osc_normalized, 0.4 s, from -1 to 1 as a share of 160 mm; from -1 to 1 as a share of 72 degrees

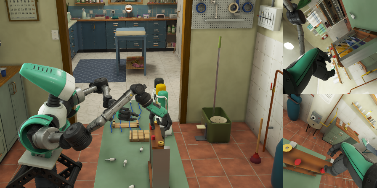R 650 -213 318, 0 0 -100, 100 -7 0, 39, tips 15 19 124, 24 74 125, 6 74 125, -10 40 66, -22 39 59. L 519 -12 272, 98 -17 -9, 17 98 -1, 15, tips 14 -26 124, 15 -69 125, 6 -43 74, -10 -40 66, -21 -39 60. Base. Camera 629 -1471 984, -5 93 -37, 100 5 -1

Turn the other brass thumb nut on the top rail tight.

[-0.019, 0.233, 0.008, 0.005, 0.001, 0.230, 0.18, 0.000, 0.000, 0.000, 0.000, 0.000, 0.000, 0.000, 0.000, 0.000, 0.000, 0.000, 0.000, 0.000, 0.000, 0.000, 0.000, 0.000, 0.000, 0.000, 0.000, 0.000, 0.69, 0.000, 0.000, 0.000, 0.000, 0.000, 0.000, 0.000, 0.000, 0.000, 0.000, 0.000, 0.000, 0.000, 0.000, 0.000, 0.000, 0.000, 0.000]
